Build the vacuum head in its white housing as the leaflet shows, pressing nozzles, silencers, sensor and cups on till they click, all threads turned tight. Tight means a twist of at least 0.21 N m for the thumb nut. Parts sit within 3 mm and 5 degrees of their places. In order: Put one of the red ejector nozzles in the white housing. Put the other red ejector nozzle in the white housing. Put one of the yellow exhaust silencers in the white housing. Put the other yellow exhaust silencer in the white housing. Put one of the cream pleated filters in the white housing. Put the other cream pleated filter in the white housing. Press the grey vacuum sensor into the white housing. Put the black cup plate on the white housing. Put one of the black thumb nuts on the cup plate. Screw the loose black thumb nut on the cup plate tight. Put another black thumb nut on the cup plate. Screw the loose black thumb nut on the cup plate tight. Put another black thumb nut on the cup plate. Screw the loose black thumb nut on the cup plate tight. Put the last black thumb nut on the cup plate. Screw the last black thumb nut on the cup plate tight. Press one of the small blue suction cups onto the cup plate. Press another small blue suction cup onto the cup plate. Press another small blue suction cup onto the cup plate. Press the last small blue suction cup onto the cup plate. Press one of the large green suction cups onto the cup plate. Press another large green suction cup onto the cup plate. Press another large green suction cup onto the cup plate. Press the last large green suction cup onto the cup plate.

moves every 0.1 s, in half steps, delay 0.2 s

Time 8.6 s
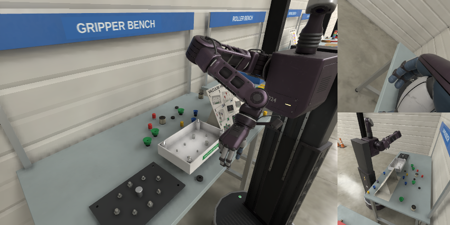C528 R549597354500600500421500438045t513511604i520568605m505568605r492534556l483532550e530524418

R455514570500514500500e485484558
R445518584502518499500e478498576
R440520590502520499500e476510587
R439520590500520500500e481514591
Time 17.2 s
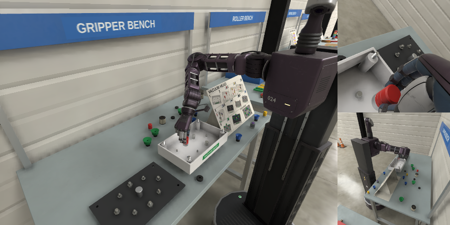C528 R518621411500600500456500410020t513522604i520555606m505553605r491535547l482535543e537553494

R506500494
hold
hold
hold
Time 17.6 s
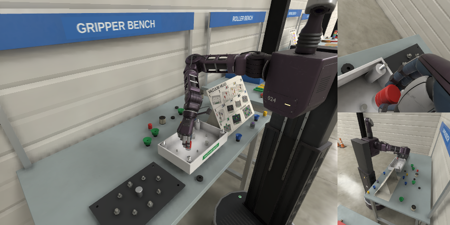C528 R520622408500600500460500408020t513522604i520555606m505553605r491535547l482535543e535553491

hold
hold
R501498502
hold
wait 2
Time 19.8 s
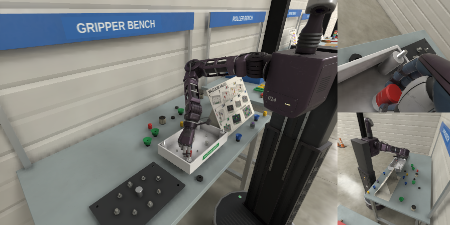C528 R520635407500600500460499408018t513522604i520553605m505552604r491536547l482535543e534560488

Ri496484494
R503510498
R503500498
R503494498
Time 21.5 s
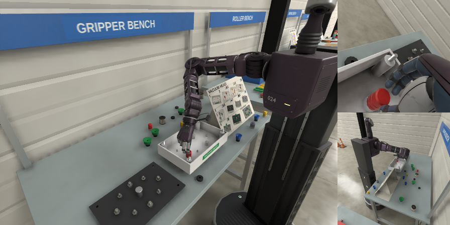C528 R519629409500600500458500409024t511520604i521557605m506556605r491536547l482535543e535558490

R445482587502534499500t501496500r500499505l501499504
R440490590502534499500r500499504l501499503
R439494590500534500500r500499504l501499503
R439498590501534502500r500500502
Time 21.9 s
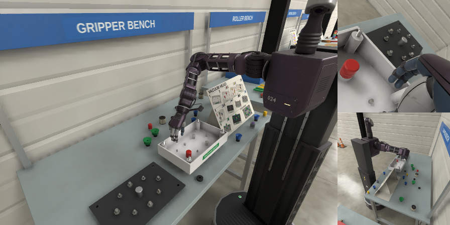C528 R508623426500600500440500420045t512510604i520568605m505568605r491534552l482533547e543553501

R438502591501536502500
R439504590500536500500r500500501l500500501
R438508591500536500500
R439514590503534501500
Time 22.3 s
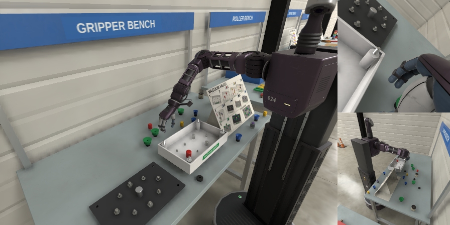C528 R495623445500600499422500438046t513510604i520568605m505568605r492534555l482533549e550551507

R441520589503534501500
R441526589501534502500
R442530586501534502500
R442532586501534502500e473508482
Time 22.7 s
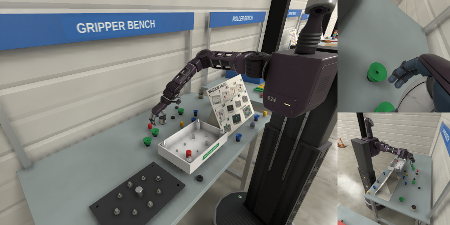C528 R483626464501600500409500459046t513510604i520568605m505569605r492534556l482533550e552551509

R444532582501534502500e472508475
R451526568501528502500e471510474
R464522555503522501500
R479510530
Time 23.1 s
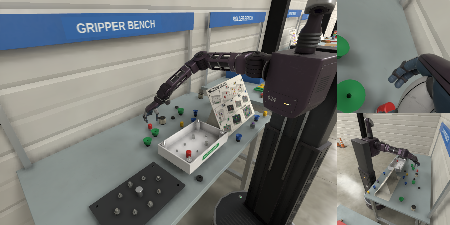C528 R471633482500600499402500482046t513510604i520568605m505569605r492534556l482533550e548552505

hold
hold
R502500496500500500500
hold
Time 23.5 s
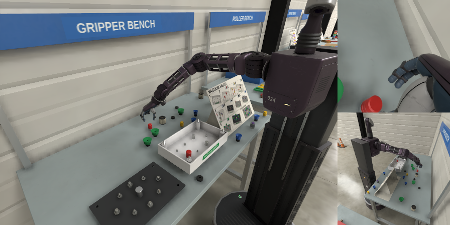C528 R467635488500600500401500488046t513510604i520568605m505569605r492534556l482533550e545554502

hold
hold
R504520499t500505500i500495500m500495500
R504540499
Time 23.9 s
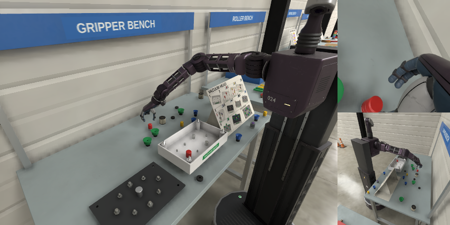C528 R467635487500600500401500489046t513510604i520568605m505569605r492534556l482533550e544554502

R504548499t500505500i500495500m500495500
R503542498t500504500i500495500m500495500
R503528498t500504500i500495500m500495500
R503514498i500495500m500495500
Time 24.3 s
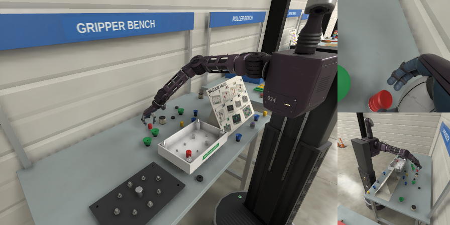C528 R467643488500600500401500488036t513515604i520563605m505563605r492534556l482533550e542557499

Rt500503500i500495500m500495500
R502500496t500504500i500495500m500495500
Ri500495500m500495500
Rt500504500i500495500m500494500
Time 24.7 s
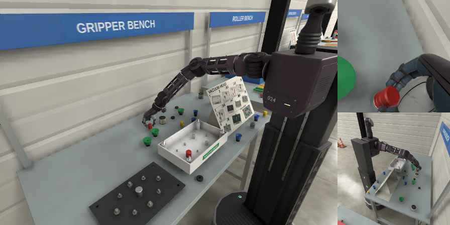C528 R467647488500600500401500488026t513519604i520557605m505557605r492534556l482533550e541559497

Rt500499500i500499500m500494500
Rt500504499i500498499m500498499
Rt501509498i499497499m500498498r500500498l500500499
Rt501515496i499494498m500497497l501500498
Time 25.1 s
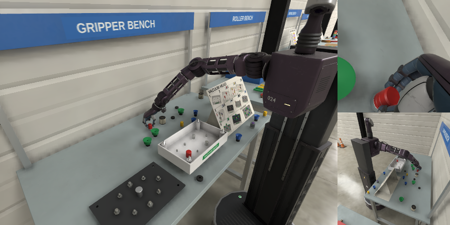C528 R467647488500600500401500488022t513519605i520554606m505552606r492534556l482533550e541560497

Rt501513497r500500497
R505496497i499493498m499494498l501500498
Rr500500498l501500498
Rr500500498
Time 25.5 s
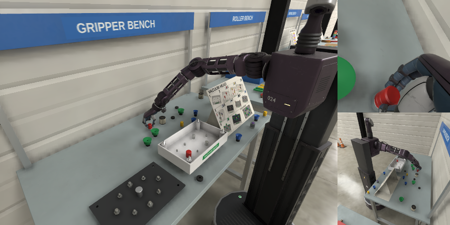C528 R467647488500600500401500488020t513521604i520554605m506554605r492534553l483533548e541560497

Rr500500498l500500498
hold
Rr500500498l500500498
R504484495
R504460492
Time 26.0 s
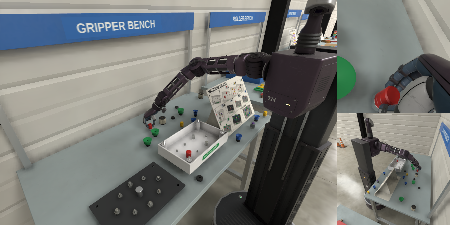C528 R467646488500600500401500488020t513521604i520554605m505553605r492534551l482533546e541559497

R507434481500502500500r500501498l500501499
R509412470
R511402459500502500500
R511400452500502500500
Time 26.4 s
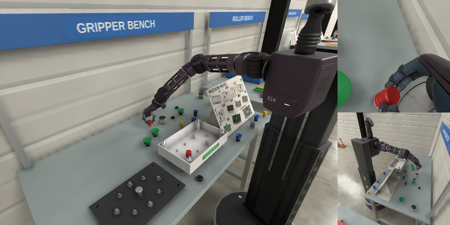C528 R468637485500600500401500489020t513521604i520554605m505553605r492534549l482533544e543556501

R510412453500504500500
R507428460
R506452472
R505476485
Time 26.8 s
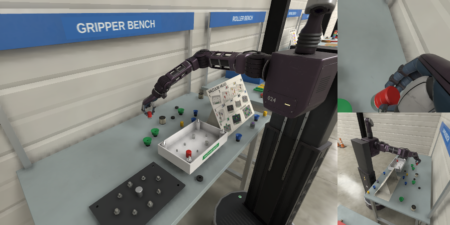C528 R470616476500600500400500492020t513521604i520554605m505553605r492534548l482534544e550550507

hold
hold
hold
hold
hold
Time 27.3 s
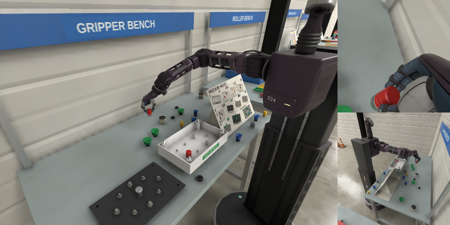C528 R470614474500600500400500492020t513521604i520554605m505553605r492534548l482534544e550549507

R499500498
hold
Rt500512497r500501499l500501499
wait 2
B499503500
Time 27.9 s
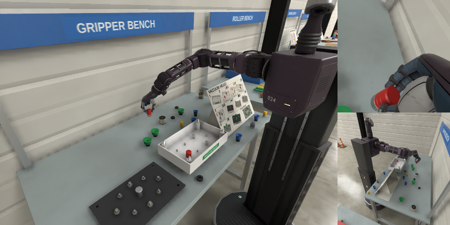C528 R470614474500600500400500491020t513521604i520554605m505553605r492535548l482534543e550549507

B495511501
B490523502
B485535502
B481544503
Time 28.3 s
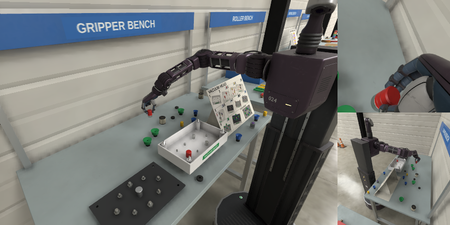C528 R471615472501600500400501491020t512521604i520554605m505553605r492535547l482535543e551549506

B477551504
B475555504
B475557503
B475556503
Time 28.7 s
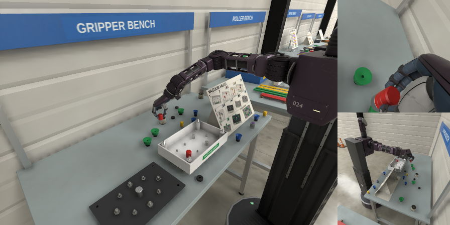C528 R489614457500600500400500490020t512521604i520554605m505553605r492535547l482535543e566549493

B477551504
B480545504
B484536502
B489526501
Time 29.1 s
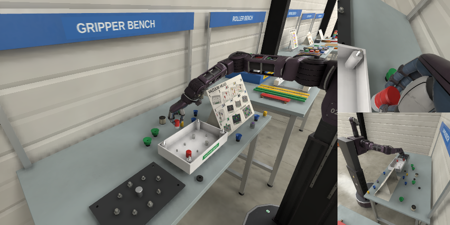C528 R512613438500600500401500489020t512521604i520554605m505553605r492535547l482535543e591549473

B494513501
hold
hold
hold
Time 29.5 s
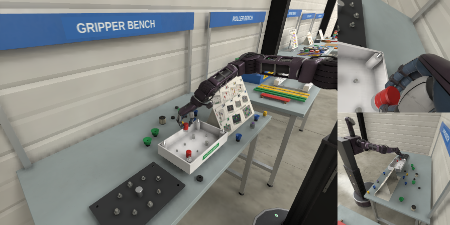C528 R519613433500600500401500489020t512521604i520554605m505553605r492535547l482535543e597549468

hold
R506494494
hold
hold
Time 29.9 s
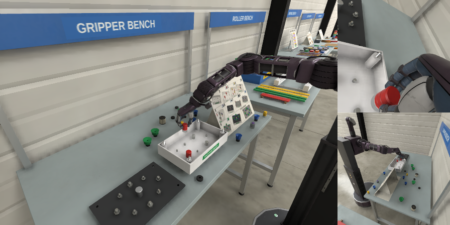C528 R518614433500600500401500489020t512521604i520554605m505553605r492535547l482535543e597549468

hold
R501514497
R501528494
R500534496
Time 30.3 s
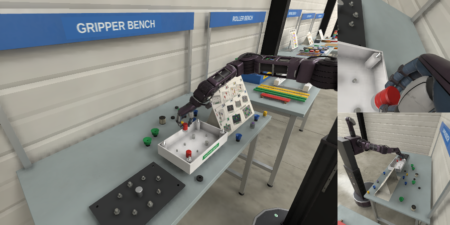C528 R518614433500600500401500489020t512521604i520554605m505553605r492535547l482535543e597549468

R500532496
R501522497
hold
hold
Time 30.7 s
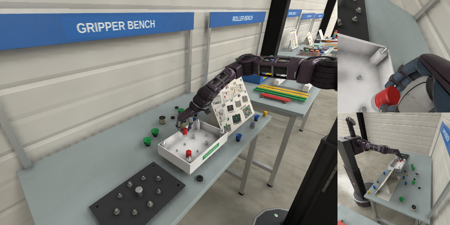C528 R517621433500600500401500489020t512521604i520554605m505553605r492535547l482535543e595550467

hold
R503520498
R503542498
R503548498
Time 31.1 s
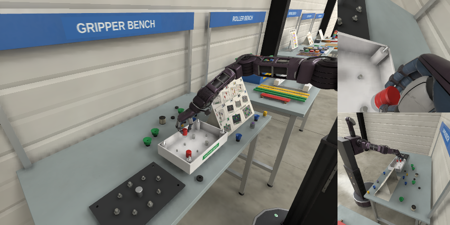C528 R517622433500600500401500489020t512521604i520554605m505553605r492535547l482535543e595551466

R504540500
R503528498
R502518499t502512498i499493498m501495498r499501500
R502512499
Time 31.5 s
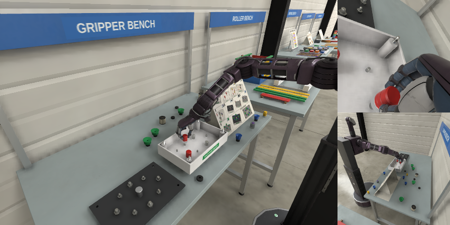C528 R518631433500600500401500489020t512521604i520554605m505553605r492535547l482535543e592553463

R502510499
R502506499
hold
hold
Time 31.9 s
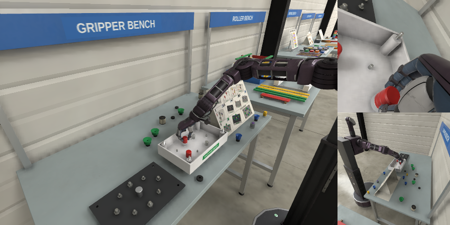C528 R518633433500600500401500489020t512521605i520553605m506553605r491536547l482535543e591554463

R502510499t503521493i498489496m499491496
R502518499t504532487i498484494m499486493l500500501
R502526499t505534484i497483493m499485492
R502532499m499485493
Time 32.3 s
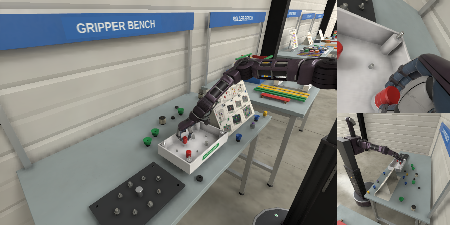C528 R518634433500600500401500489019t512521604i520553605m506553605r491536547l482535543e591554463

R502530499t504533485m498484493l500500499
R500520500
R502510499i499483494
R502500499
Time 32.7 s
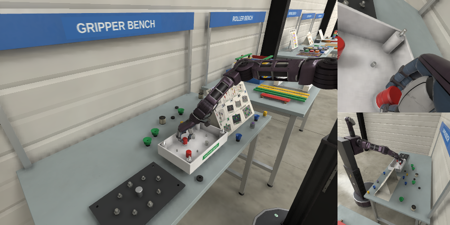C528 R518636433499600499401499489018t511522604i518553605m504553604r491536547l481535543e591555462

R500494500
R500490500
R502490499
hold
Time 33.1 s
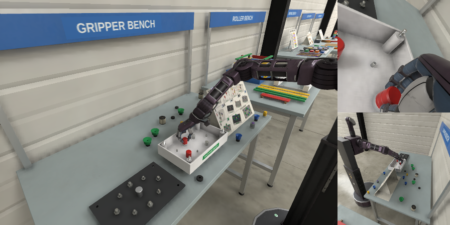C528 R518635433500600500401500489018t511522604i519553605m503551605r491536547l481535542e591555462

hold
Rt502518495i499491497m501493497
R502490496t500499500i500499500m500499500
R506468499t500498500i500502500m500502500
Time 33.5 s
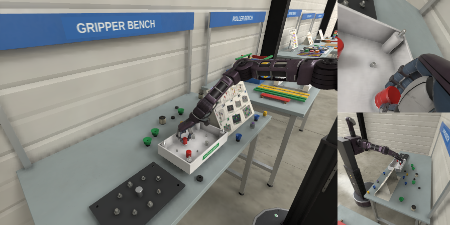C528 R518635433500600500401500489018t512522604i519553605m503551605r491536547l481535542e591555462

R514444503500506500500t500496500i500504500m499504500
R539442514500518500500t500492500i500511500m500512500r500500501l500500501
R561454523500530500500t500491500i500511500m501513500r500500503l500499502
R575468529500538500500t501494500m502510500r500499504l501498505
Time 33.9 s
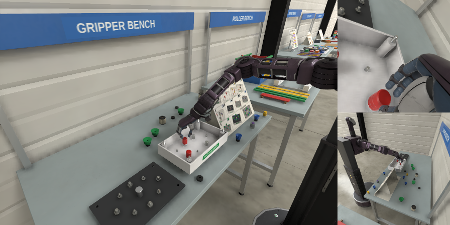C528 R521626434500600500400500494027t512518604i519558606m502556605r491536547l481535543e596552467

R580478530500540500500t501498500m502504500r500498506l501499503
R581486532502540499500m502501500l501500502
R581490532501540497500l500500501
R580492530501540497500r500500502l500500501
